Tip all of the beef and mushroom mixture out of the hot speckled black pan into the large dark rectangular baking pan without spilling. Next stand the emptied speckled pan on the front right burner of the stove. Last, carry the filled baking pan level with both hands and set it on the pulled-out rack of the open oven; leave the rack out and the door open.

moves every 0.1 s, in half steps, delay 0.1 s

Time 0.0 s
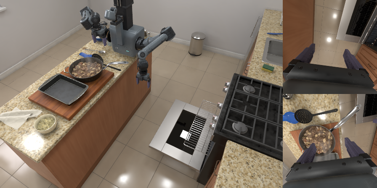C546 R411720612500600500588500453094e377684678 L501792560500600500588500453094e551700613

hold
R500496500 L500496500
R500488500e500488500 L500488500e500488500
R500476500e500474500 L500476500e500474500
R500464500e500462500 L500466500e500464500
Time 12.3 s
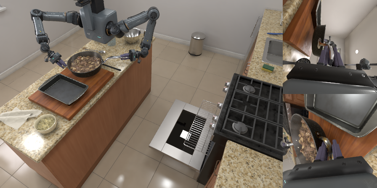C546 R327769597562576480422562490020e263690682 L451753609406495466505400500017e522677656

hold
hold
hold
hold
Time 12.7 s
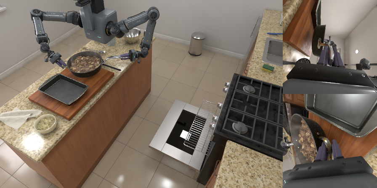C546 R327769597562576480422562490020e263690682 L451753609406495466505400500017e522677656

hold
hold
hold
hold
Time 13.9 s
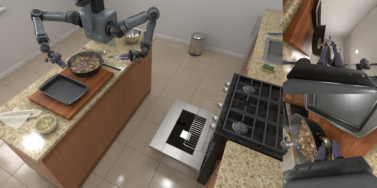C546 R327769597562576480422562491020e263690682 L451753609406495466505400499017e522677656

R488480485502516501500 L494488446498510499500e504506453
R484476478502518499500 L487486431498512499500e506512469
R483478476502518499500 L484486428498512499500
R481482474502518501500 L483488422498512499500
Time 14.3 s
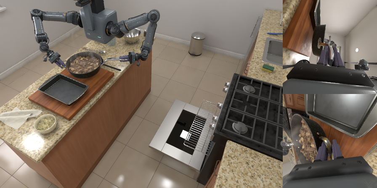C546 R325767594561575475422562497020e262690683 L449751597404495474505400499017e524681648

R478484466502518501500 L480490412498512499500
R474484459502518501500 L474490405498512499500
R473486455502520501500e510494483 L471492400498512499500
R470486452502518501500e511494480 L468492397496510499500
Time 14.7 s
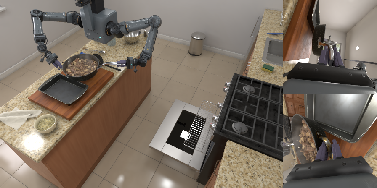C546 R320766587558575469422562505020e263690681 L444750577401495484505400498017e526691638

R469486446501518502500e511498478 L466490397493510498500
R467480441495518504500e511500478 L463484396489508499500
R466474435488516503500e508500483 L461480396484508500500
R463468431484514502500e506502486 L458476399478508502500
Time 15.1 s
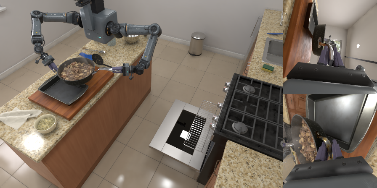C546 R314764574554574460422562508020e265691676 L437749556400494493506400504017e525703622

R460464430480514503500e507498488 L456470400476506502500
R460460428477516506500e507498488 L456468400472506503500
R459460426475516507500e506504486 L456466400471504506500
R460456422472514505500e506504486 L457464402467504507500
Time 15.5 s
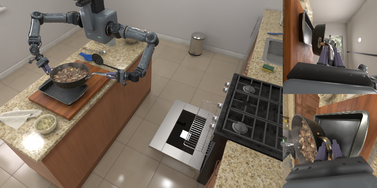C546 R306758559548567444419559502020e266693673 L428744535401489501511403521017e517714605

R460452422471514506500 L458464399465504508500
R464450421467514509500 L461464401463504510500
R466452422465514509500 L463466402461502511500
R471454425465512508500 L467468409459502511500
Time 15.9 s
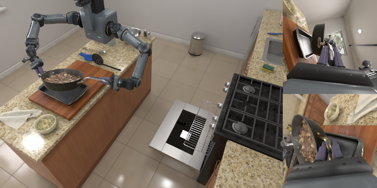C546 R298751543540555427415553492019e268696669 L420738516402484510519412543017e499726586

R475456432465512508500 L471472417460502513500
R480458441465510508500 L479478429462500512500
R485460452467508509500 L485484446462498512500
R493462467467506507500 L492484465462496514500
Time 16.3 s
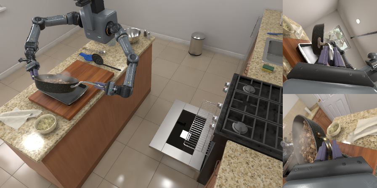C546 R294745531534537413411543484019e269701665 L416735502404479519528428563018e474739575

R499466480467504507500 L499484482464496514500
R504468491469504506500 L503486495466496511500
R505470496471502508500e494510508 L504488501468496511500
R506474500474500509500 L505490503472498510500e499502502
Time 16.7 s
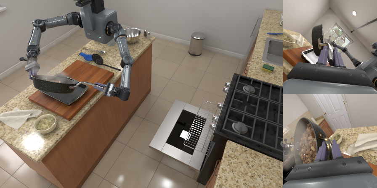C546 R294741529530519407408533477019e268706666 L417734501406476523533445577020e467740573

R506474500475500509500 L503492503474498509500e507502502
R504478499477500506500 L501494502475498509500e507500502
R501482496479500506500 L498496499477498506500e502496501
R496484493481500505500 L492498494479498506500
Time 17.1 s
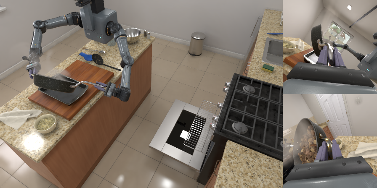C546 R294739529529506405407523473019e267710667 L417734503407474527536461585020e468741574

R493486489481500505500 L489498489481498505500e478494494
R487486483481500505500 L483500482481496507500e468490488
R484488478483500505500 L480502479481496507500e456484483
R489488482488500503500 L483498482e468486488
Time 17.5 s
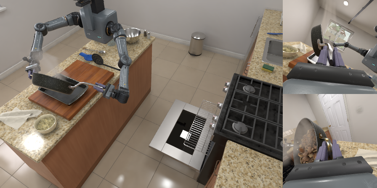C546 R292739527530496405406516470019e269715664 L415736501408474530537473589020e460738571

L491494488e491494496
R503488497
hold
hold
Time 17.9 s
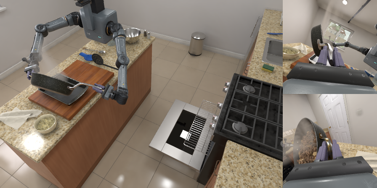C546 R291739526530495405406515470019e270716663 L414737500408474530537474589020e459737570

hold
hold
hold
hold
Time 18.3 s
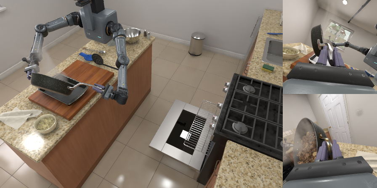C546 R291739526530495405406515470019e270716663 L414736500408474530537474589020e459737570

hold
hold
hold
hold
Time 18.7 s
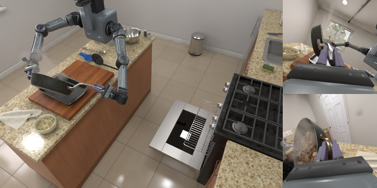C546 R291739526530495405406515470019e270716663 L414736500408474530537474589020e459737570

hold
hold
hold
hold
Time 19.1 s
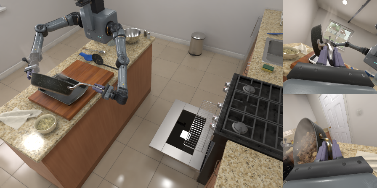C546 R291739526530495405406515470019e270716663 L414736500408474530537474589020e459737570

hold
hold
hold
hold
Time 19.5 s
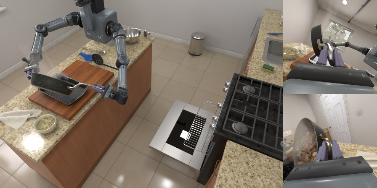C546 R291739526530495405406515470019e270716663 L414736500408474530537474589020e459737570

hold
hold
hold
hold
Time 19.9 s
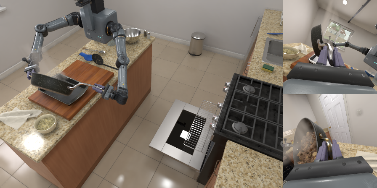C546 R291739526530495405406515470019e270716663 L414736500408474530537474589020e459737570

hold
hold
hold
hold
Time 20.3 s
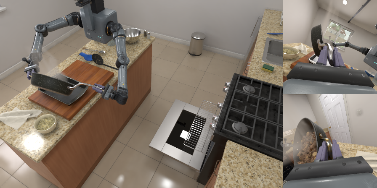C546 R291739526530495405406515470019e270716663 L414736500408474530537474589020e459737570

hold
hold
hold
hold
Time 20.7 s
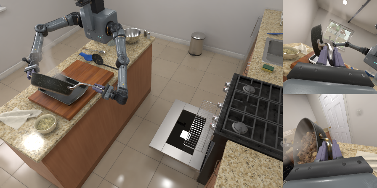C546 R291739526530495405406515470019e270716663 L414736500408474530537474589020e459737570

hold
hold
hold
hold
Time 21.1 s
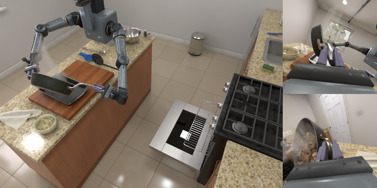C546 R291739526530495405406515470019e270716663 L414736500408474530537474589020e459737570

hold
hold
hold
hold
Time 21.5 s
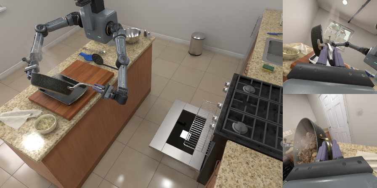C546 R291739526530495405406515470019e270716663 L414736500408474530537474589020e459737570

hold
hold
hold
hold
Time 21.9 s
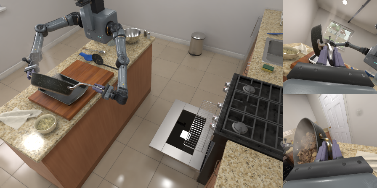C546 R291739526530495405406515470019e270716663 L414736500408474530537474589020e459737570

hold
hold
hold
hold
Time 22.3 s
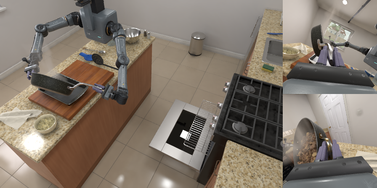C546 R291739526530495405406515470019e270716663 L414736500408474530537474589020e459737570

hold
hold
hold
hold
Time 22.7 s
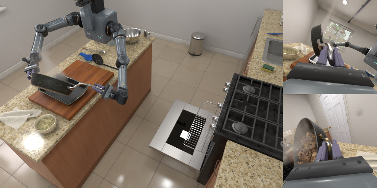C546 R291739526530495405406515470019e270716663 L414736500408474530537474589020e459737570

hold
hold
hold
hold
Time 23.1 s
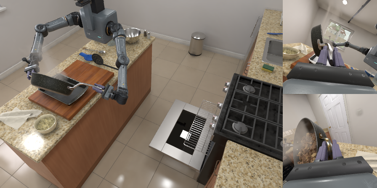C546 R291739526530495405406515470019e270716663 L414736500408474530537474589020e459737570

hold
hold
hold
hold
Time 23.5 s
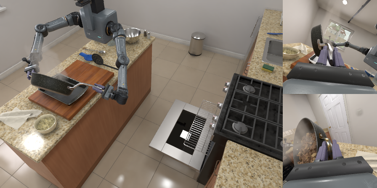C546 R291739526530495405406515470019e270716663 L414736500408474530537474589020e459737570

hold
hold
hold
hold
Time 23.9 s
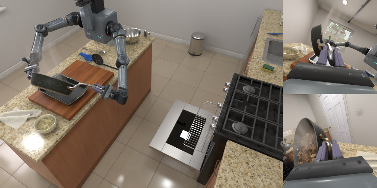C546 R291739526530495405406515470019e270716663 L414736500408474530537474589020e459737570

hold
hold
hold
hold
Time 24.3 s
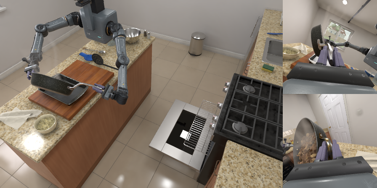C546 R291739526530495405406515470019e270716663 L414736500408474530537474589020e459737570

hold
hold
hold
hold
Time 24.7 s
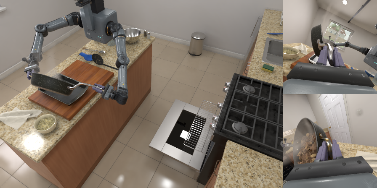C546 R291739526530495405406515470019e270716663 L414736500408474530537474589020e459737570

hold
hold
hold
hold
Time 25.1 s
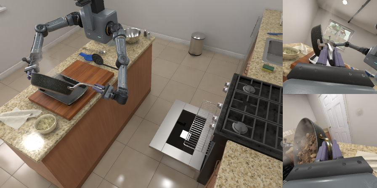C546 R291739526530495405406515470019e270716663 L414736500408474530537474589020e459737570

hold
hold
hold
hold
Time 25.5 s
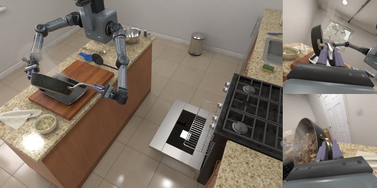C546 R291739526530495405406515470019e270716663 L414736500408474530537474589020e459737570

hold
hold
hold
hold
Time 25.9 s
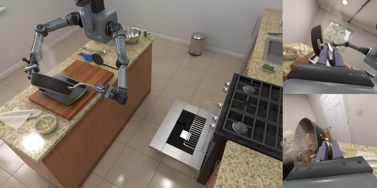C546 R291739526530495405406515470019e270716663 L414736500408474530537474589020e459737570

hold
hold
hold
hold
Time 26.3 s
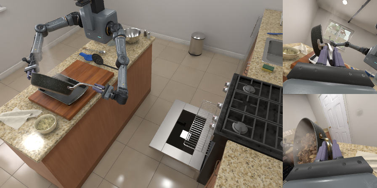C546 R291739526530495405406515470019e270716663 L414736500408474530537474589020e459737570

hold
hold
hold
hold
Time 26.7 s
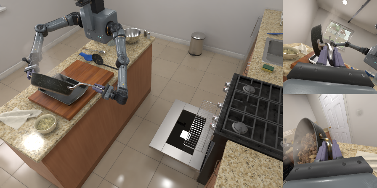C546 R291739526530495405406515470019e270716663 L414736500408474530537474589020e459737570

hold
L496494493496498501500
hold
hold
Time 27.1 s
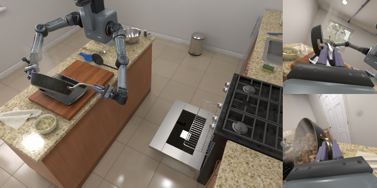C546 R291738526529495405406515470019e270716663 L414736500409474531537475589020e458737570

hold
hold
hold
hold
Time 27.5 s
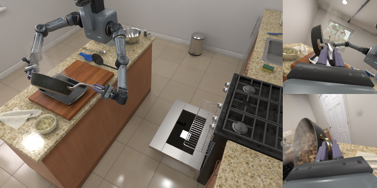C546 R291739526529495405406515470019e270716663 L414736500409474531537474589020e458737570

hold
hold
hold
hold
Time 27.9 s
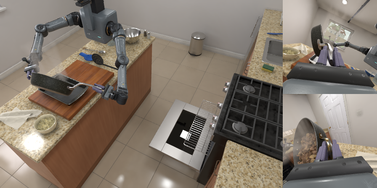C546 R291738526529495405406515470019e270716663 L414736500409474531537475589020e458737570

hold
hold
hold
R507496502487500499500 L501492504488496501500e529510509
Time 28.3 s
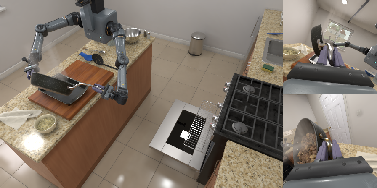C546 R291738526529495405406514470019e270716663 L414736500409474531537475589020e458737570

R508498508477498500500 L506492513478496502500e547512512
R513500509478498502500 L509498512476496504500e536508511
R514494505482500503500 L508502506481498507500e517504508
R508488500485500504500 L502498501485498506500e507502502
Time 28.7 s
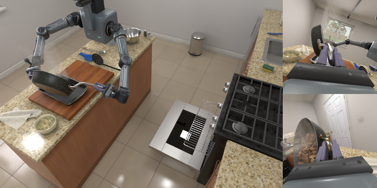C546 R293739528531482407406508468019e271723662 L416737503409476534537488592020e465739572

R503488497486500504500 L499496496487498506500
R505488495488500503500 L498496492489498505500e495494497
R502488493490500501500 L498494492489498505500e498494499
R505488495490500501500 L498494492491496505500e498498499
